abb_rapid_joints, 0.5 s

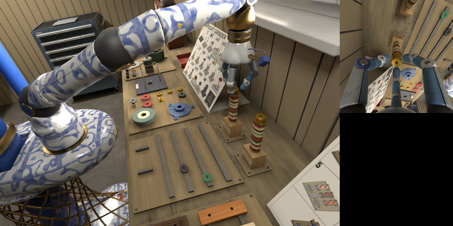R joints 29 63 67 42 -55 97 -158, 661 -99 186, -1 0 -100, -97 22 1, 33, tips 0 -25 147, 21 12 146, -21 12 147. Torso joints 517. Base. Camera 393 -598 532, 8 79 -61, 97 -21 -14
MoveAbsJ [29.2,62.7,66.7,41.8,-54.8,96.6,-158.2], vmax, fine, tool0;
g_MoveTo 33.0;
Set_thumb [0.0,-24.5,146.7];
Set_index [21.0,12.1,146.5];
Set_middle [-21.5,12.1,146.6];
Set_torso [517.0];
Set_base [0.0,0.0,0.0];

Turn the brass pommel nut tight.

MoveAbsJ [29.1,62.8,66.9,41.7,-55.1,96.7,-163.4], vmax, fine, tool0;
g_MoveTo 24.2;
Set_thumb [0.0,-19.3,146.7];
Set_index [17.0,10.2,146.5];
Set_middle [-17.4,10.0,146.6];
Set_base [0.1,0.0,0.0];
